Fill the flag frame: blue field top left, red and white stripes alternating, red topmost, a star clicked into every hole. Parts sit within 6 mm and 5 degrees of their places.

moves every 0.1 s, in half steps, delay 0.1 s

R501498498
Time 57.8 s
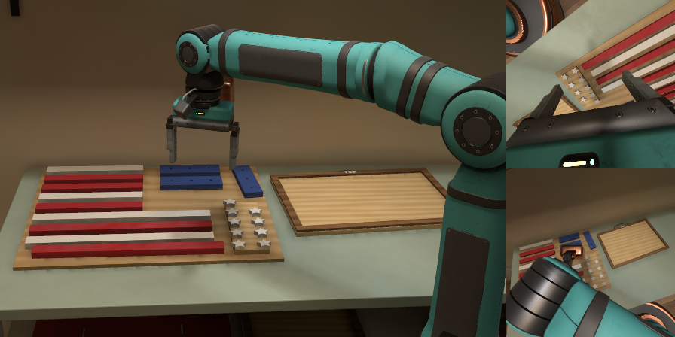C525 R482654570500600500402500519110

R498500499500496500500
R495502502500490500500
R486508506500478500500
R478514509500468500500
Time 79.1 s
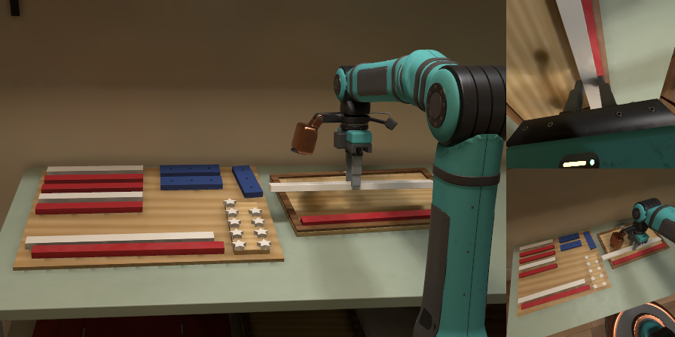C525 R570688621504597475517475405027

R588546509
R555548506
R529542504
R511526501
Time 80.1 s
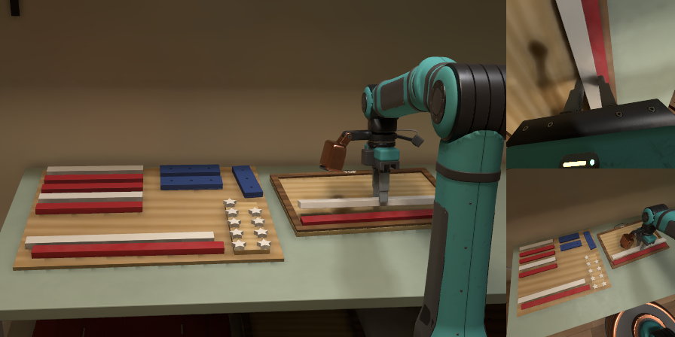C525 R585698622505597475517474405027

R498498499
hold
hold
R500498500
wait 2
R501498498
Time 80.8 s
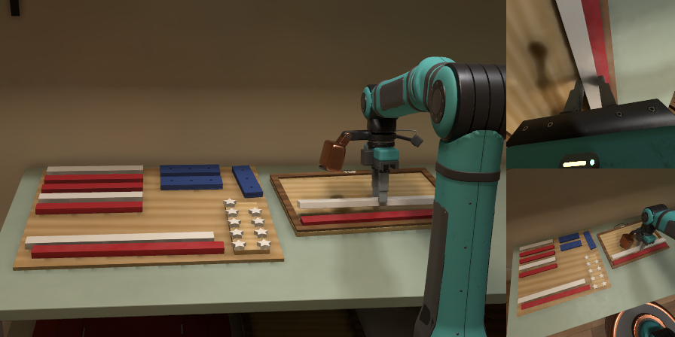C525 R585698623505597475517474405027

R501502498
R501512498
R501518498502500501500
R501518498
R501512498
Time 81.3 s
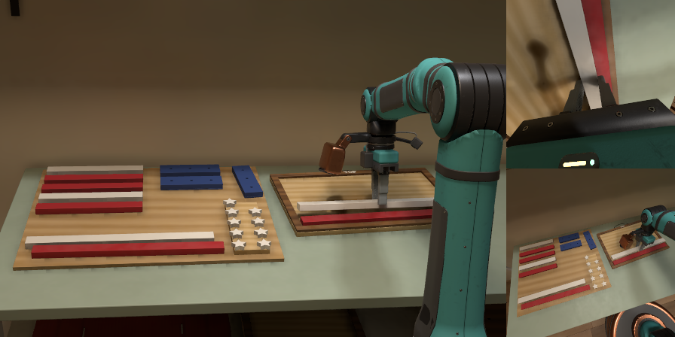C525 R585700623505597475517474405027

R504506497
R506502496
R505504496501500498500
R503504495500500496500
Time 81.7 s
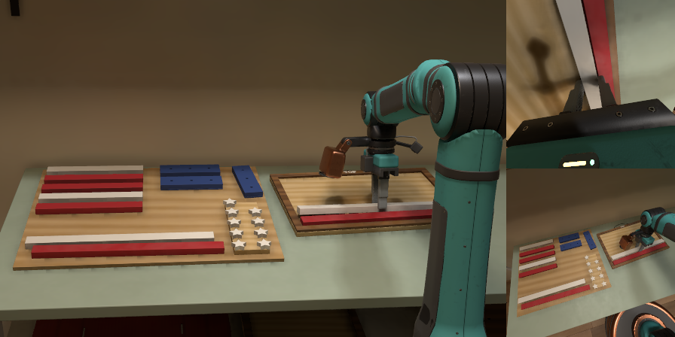C525 R585702623505597475517475405027

R502506496
hold
R501500498
R501500498500500500510
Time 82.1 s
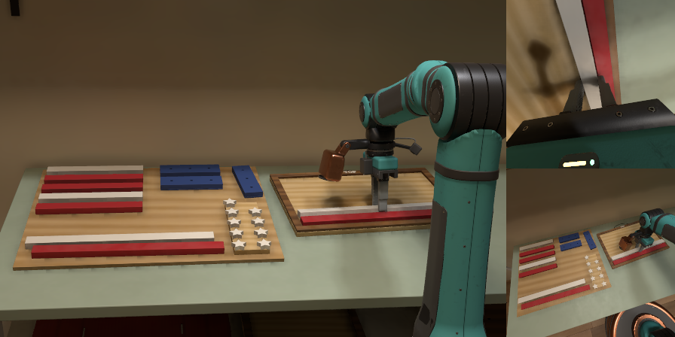C525 R586704622507597475517474405027

hold
hold
hold
hold
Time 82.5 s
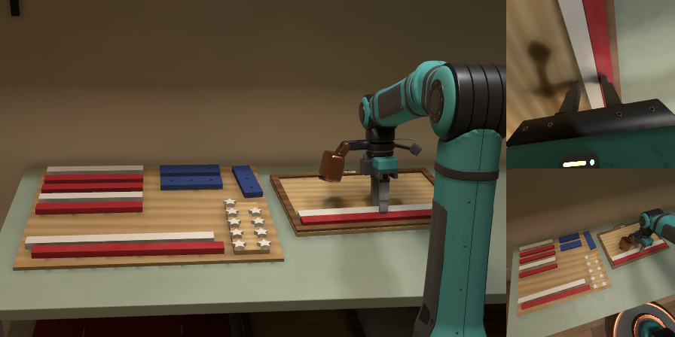C525 R586704622507597475517474405037

hold
R492478494
R480456490502500501463
R457430483
R435418474
R410424465502502501500
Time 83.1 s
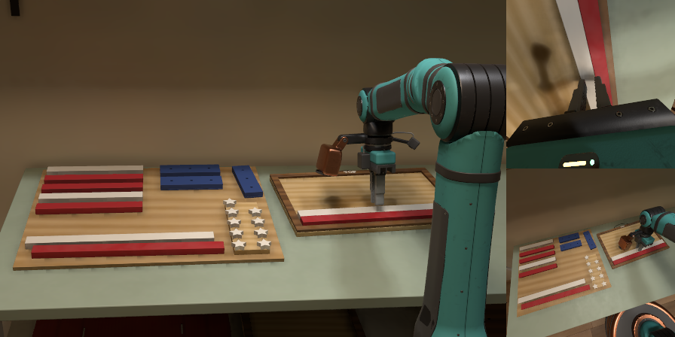C525 R582698621507597476517475405006

R391440458504502502500
R380464454505502503500
R374482452508502502500
R372494453508504502500
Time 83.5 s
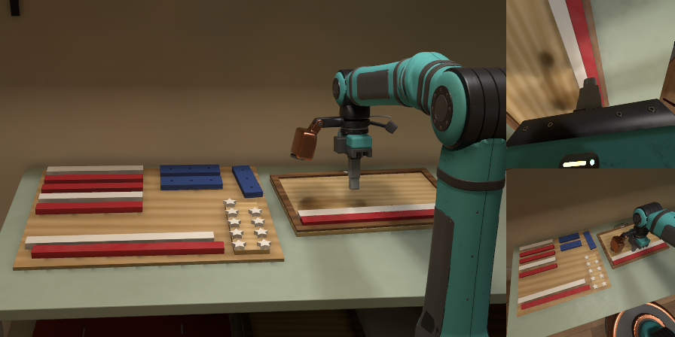C525 R565687615506597478516477404000

R371498450507504504500
R370498452507502504500
R370498452507502504500
R370498452507502504500
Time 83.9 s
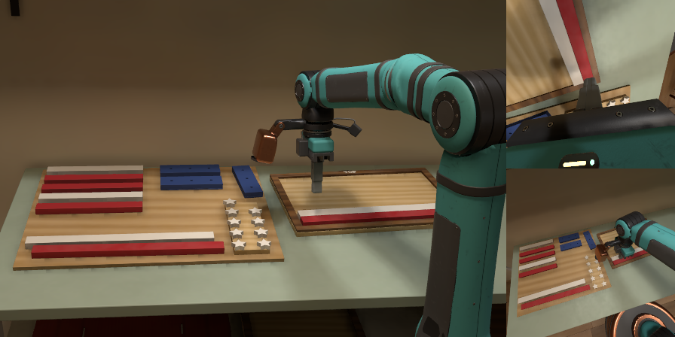C525 R542686607505598482515482403000

R371500450507502504500
R371500450509502505500
R372500451507502504500
R372498453507502504500
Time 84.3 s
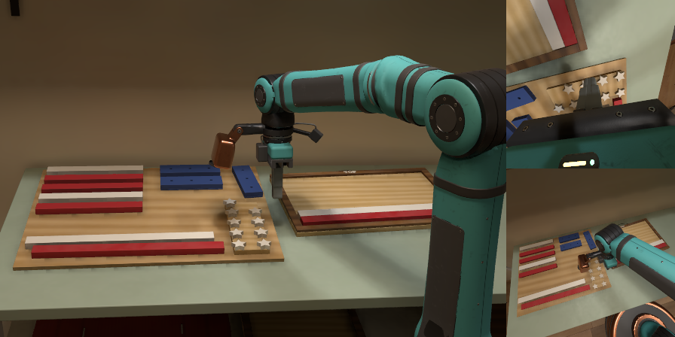C525 R519686598505599487514486402000

R370498452507502504500
R370498452507502504500
R370500452507502504500
R370500452507502504500
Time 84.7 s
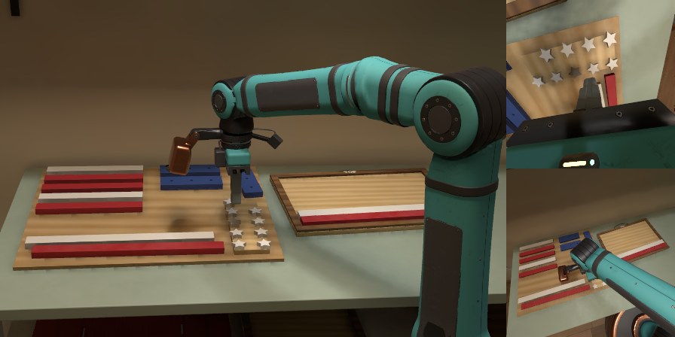C525 R496686590503600491513491401000

R370500452507502504500
R370500452509502505500
R371502454509504505500
R372514453507502504500
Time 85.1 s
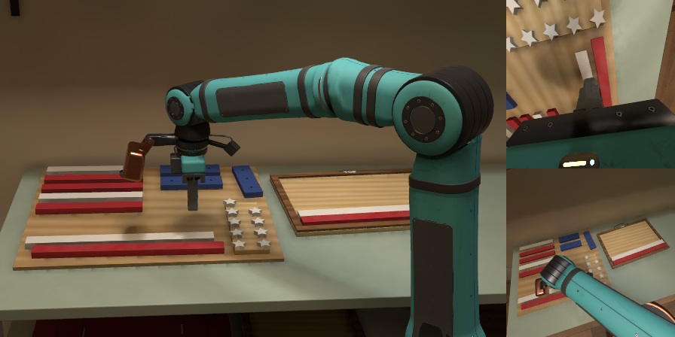C525 R473686582502600496512496401000

R375526454507502504500
R391546458
R410558465
R442560477
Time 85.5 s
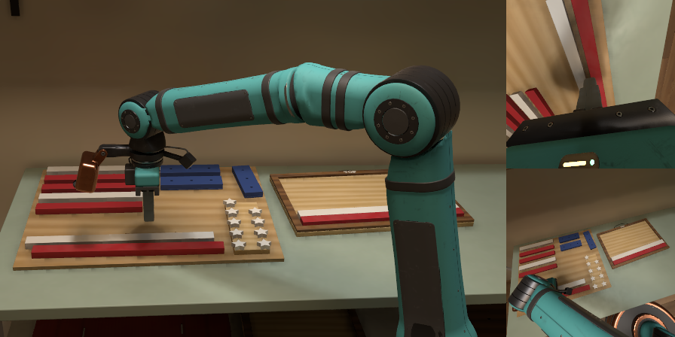C525 R452690574501600500510500401000

R468552488499500502500
R491530495
hold
hold
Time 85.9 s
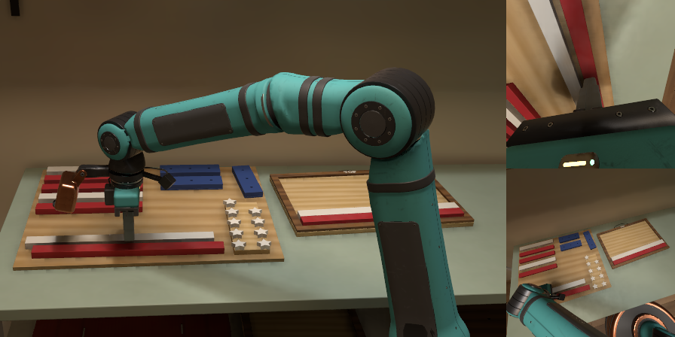C525 R444700572501600500510500401000

R501498498
hold
R501500498
R501508498
R501516498
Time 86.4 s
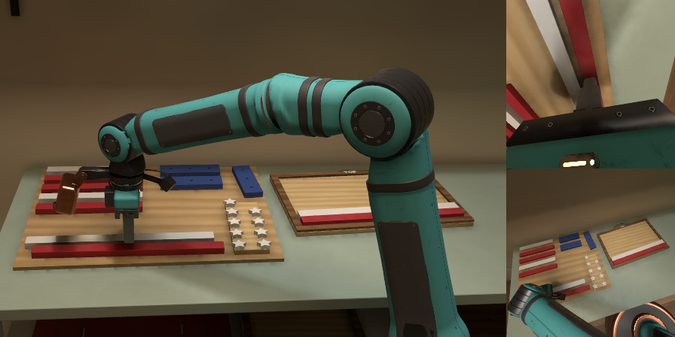C525 R444701572500600500510500401000

R501518498
R501514498
R501508498
hold
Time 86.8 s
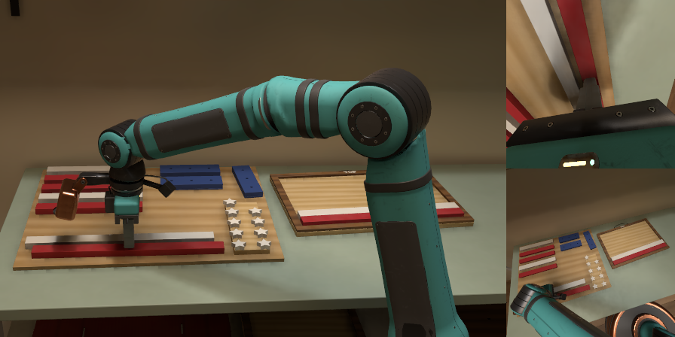C525 R444704572500600500510500401000

R503500495
R504500488
R504500484
R504500484
R503492490
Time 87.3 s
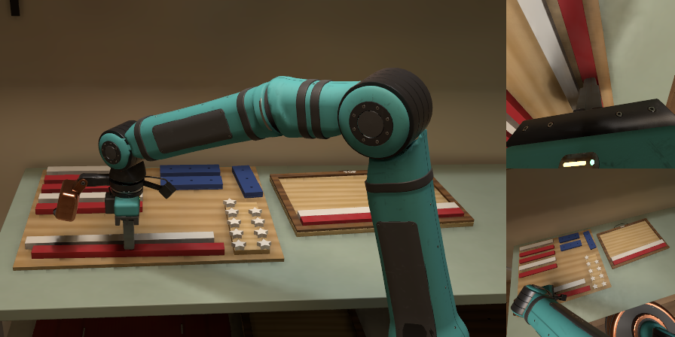C525 R444704570500600500510500401000

R501484494500500500538
R502482496501500498500
R501484498500500496500
hold
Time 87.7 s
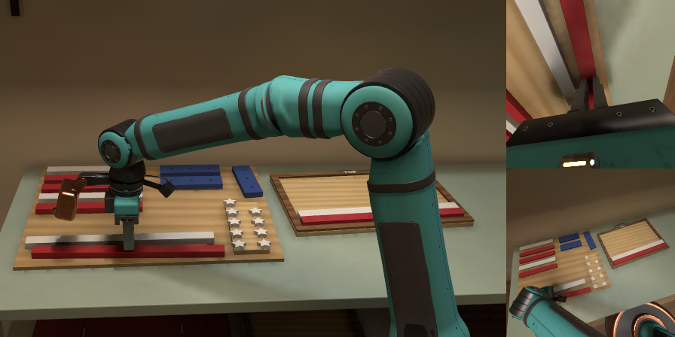C525 R444702569500600500510500401021

hold
R501496498501500498500
hold
hold
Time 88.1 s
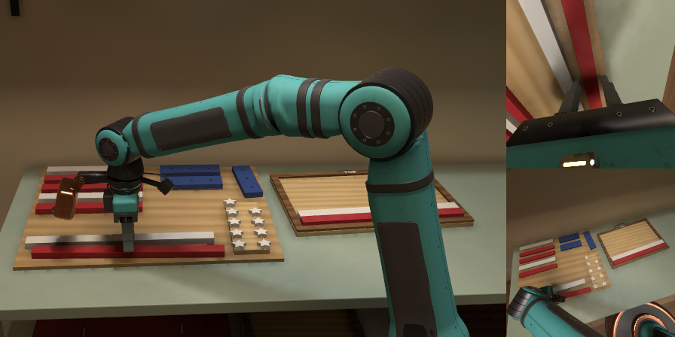C525 R444702569502600500510500401038

hold
hold
R503504499500504500500
R502510501500508500500
R502516501
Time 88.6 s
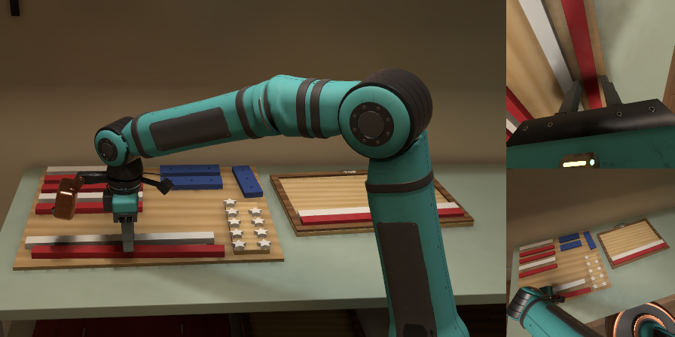C525 R444702569503600500510500400038

R500518500
R501512498
R502506496
hold
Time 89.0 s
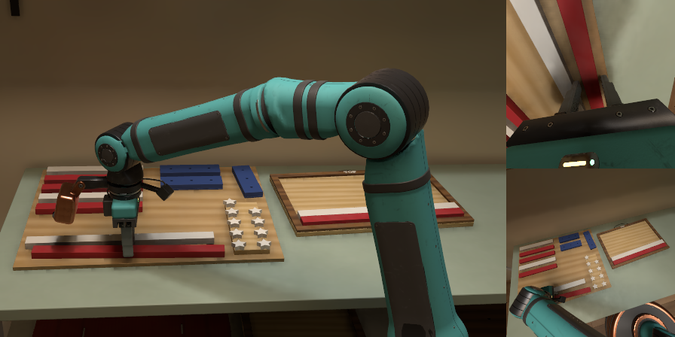C525 R444705570503600500507500400038

R504498497500500500484
hold
hold
R501498498
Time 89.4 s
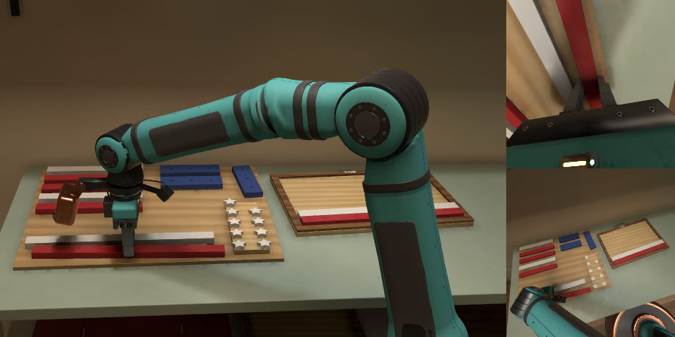C525 R444706570503600500507500400028

R501498498502500501492
hold
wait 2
R503480499
R508460502
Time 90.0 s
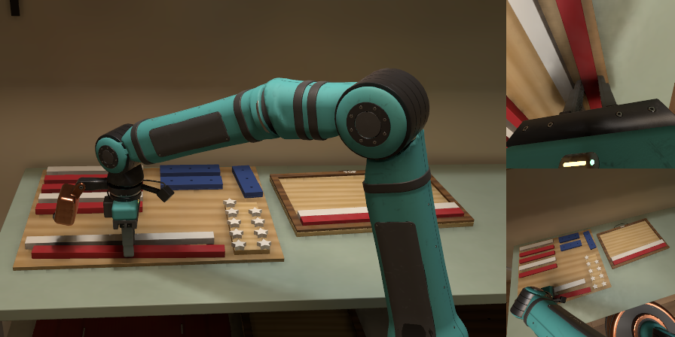C525 R444706570503600500507500400027

R527432509
R548418520
R574418531
R595428539498500499500
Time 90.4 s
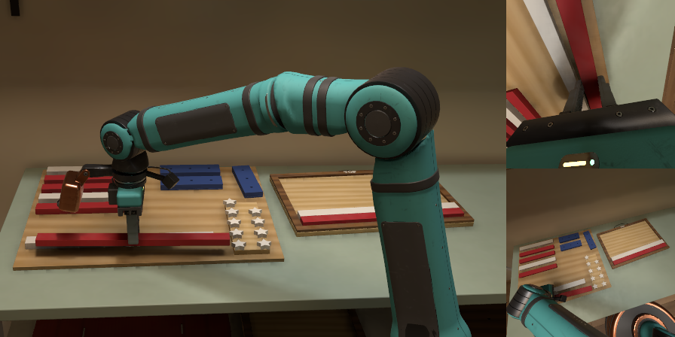C525 R448697571503600501507500400027

R610452545494498499500
R617470548492496498500
R620486550492496498500
R623492549492496498500
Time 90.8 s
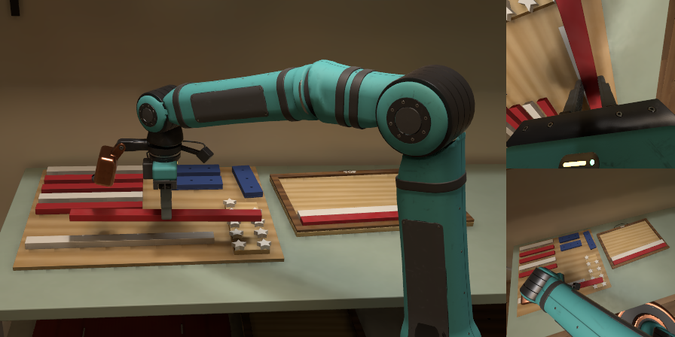C525 R465687579502600498508497400027

R623496549492498498500
R623498549492498498500
R622498551494498499500
R622496551494496499500
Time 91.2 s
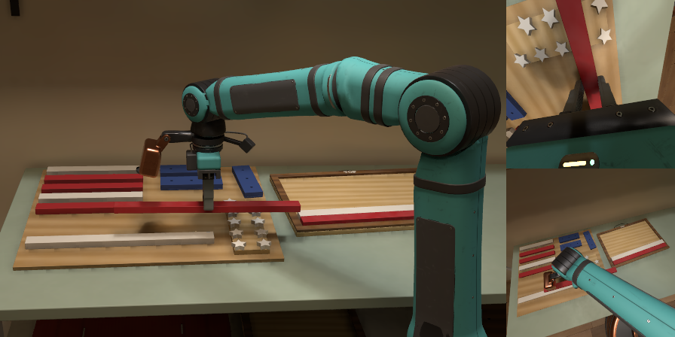C525 R487687588503600492510492401027

R624498552494496499500
R622498551495496497500
R622498551495498497500
R622496551495498497500
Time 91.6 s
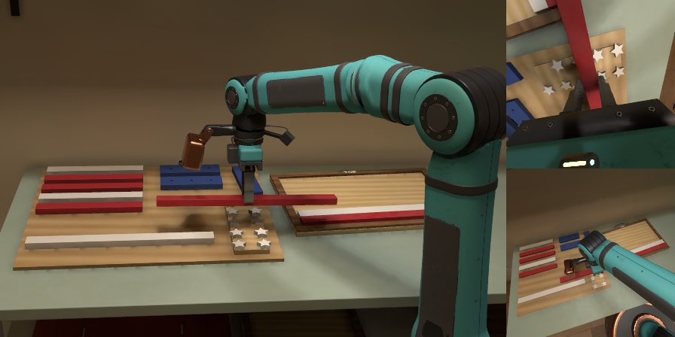C525 R508686597503599488512488401027

R624496552494498499500
R624498552494496499500
R624498552492496498500
R622498551
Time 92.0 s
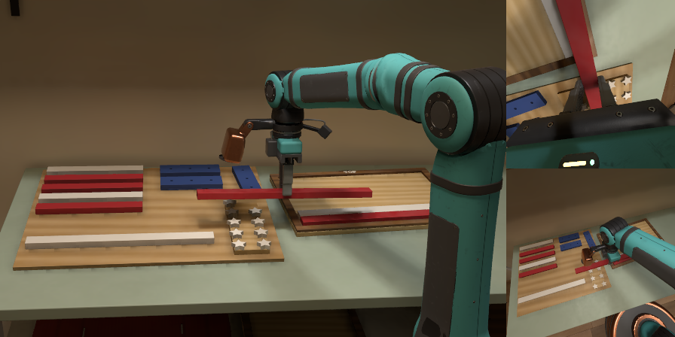C525 R530686607503599484514484402027

R622498551493498496500
R623498549494498499500
R624498552492496498500
R624502552492496498500
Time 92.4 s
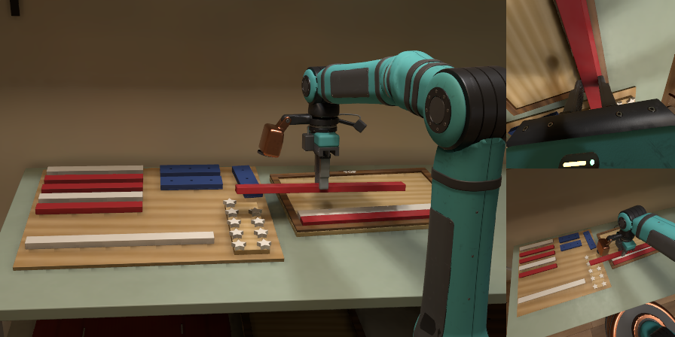C525 R551686616504598480515480403027

R622512551492496498500
R617522548495498497500
R603538544496498498500
R583548535
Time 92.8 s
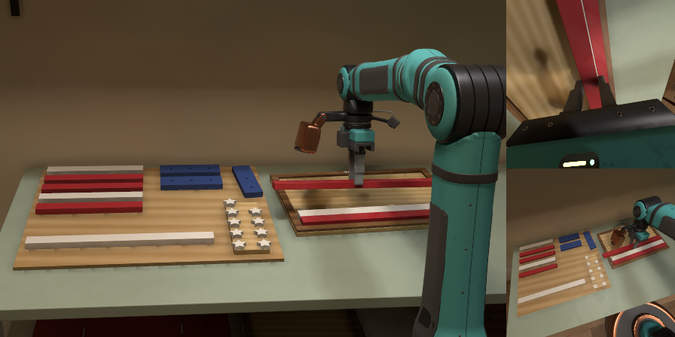C525 R572688625504597476517475405027

R553552523
R526544511
R510526503
R502510501
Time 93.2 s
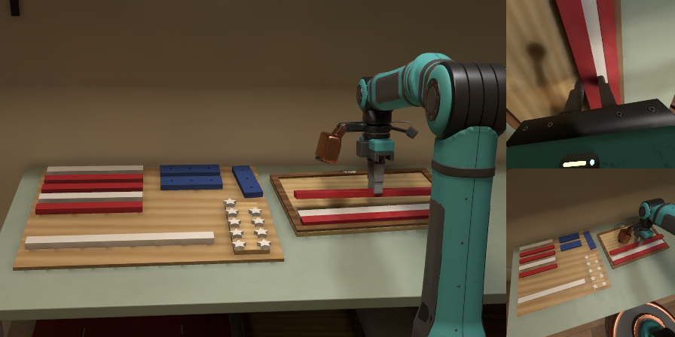C525 R583697629505597475517474405027

hold
hold
R498508499
R498516499
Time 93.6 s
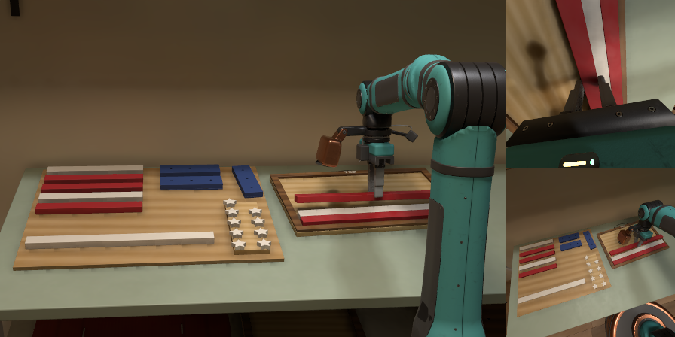C525 R584698630505597475517474405027

R498520499
R501516498
R504508497
R506502496
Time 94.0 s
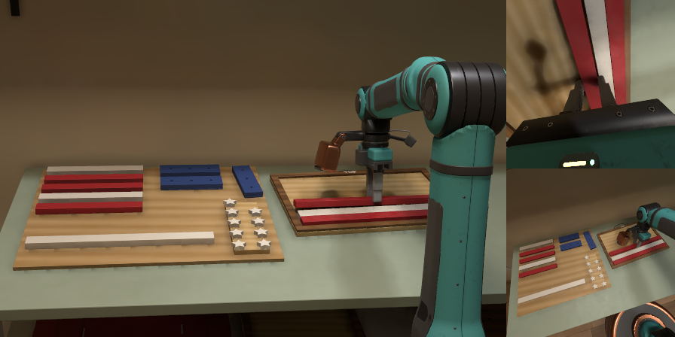C525 R583702630505597475517474405027

R506502496501500498500
R505504496502500496500
R503506495
R501504494
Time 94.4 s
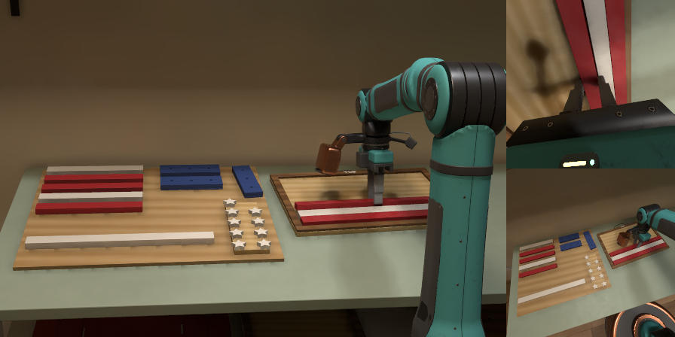C525 R584703629507597475517475405027

hold
R499500497500500500510
hold
hold
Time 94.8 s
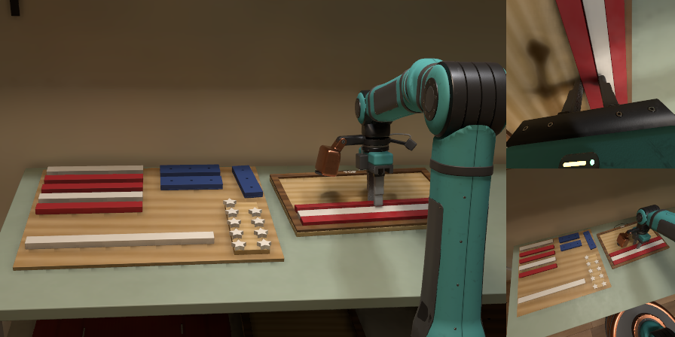C525 R584704629507597476517475405037

hold
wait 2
R495480497
R484458492
R463432485
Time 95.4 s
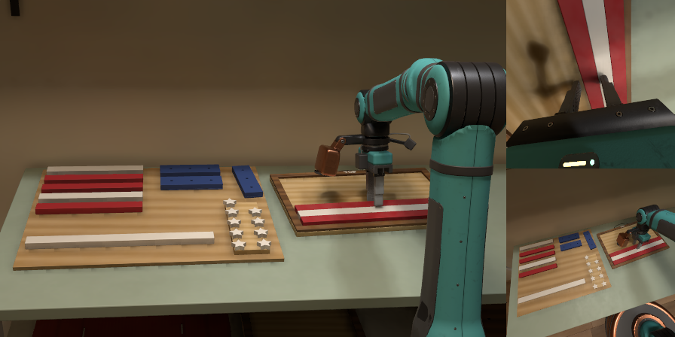C525 R583703629507597475517474405037

R440420476
R417426469
R397440463504502500500
R386460460506502501500
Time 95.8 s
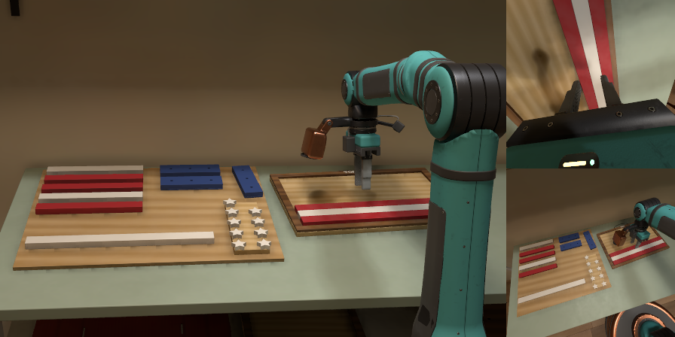C525 R572690625507597476517475405037

R380478459508502502500
R376490457508502502500
R376498457507502504500
R376498457507502504500
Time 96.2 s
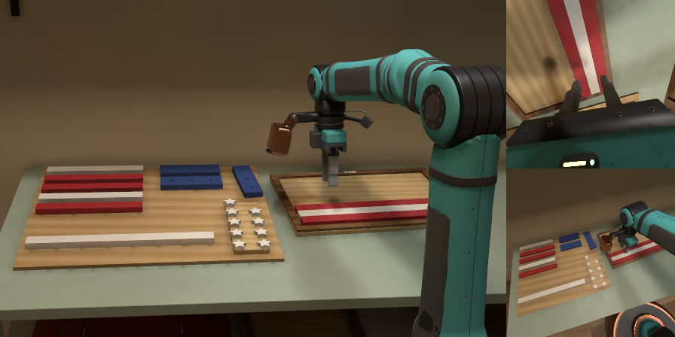C525 R551686618507598480516479403037

R377498455507502504500
R377498455507502504500
R377500455505502503500
R376500457505502503500
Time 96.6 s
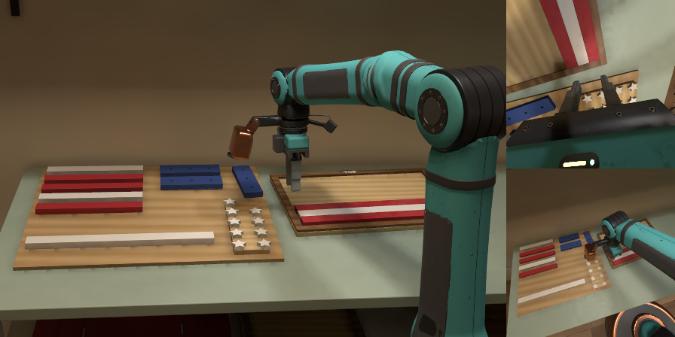C525 R529686611506599484515484402037

R376500457508502502500
R376498457508502502500
R376498457507502504500
R376498457507502504500
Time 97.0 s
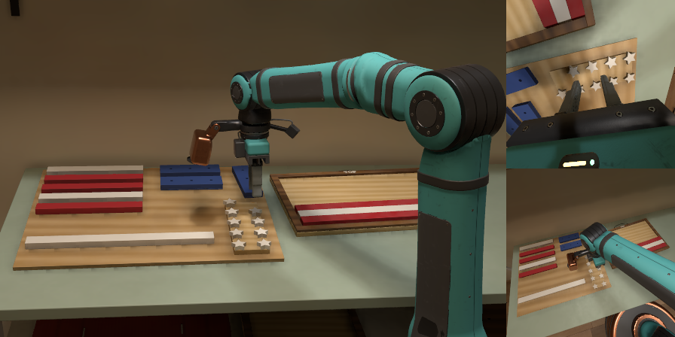C525 R507686604506599489514488402037

R376500457507502504500
R376500457
R375498459505500503500
R375498459507500504500
